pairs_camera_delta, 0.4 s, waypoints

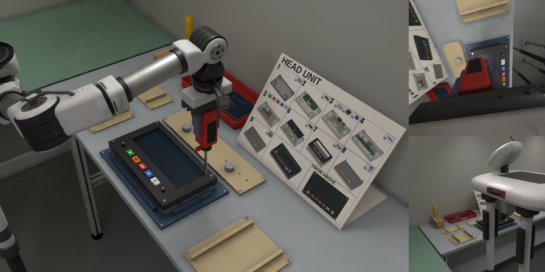R 5 -21 1120, -1 75 66, -80 39 -46, 42. Base. Camera 1804, 1 -76 -65

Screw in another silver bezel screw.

position x=+16 y=-5 z=+10 rotation rx=+0.1 ry=+0.7 rz=+0.2 grip=-10 | base forward=+0 left=+0 turn_left=+0.0
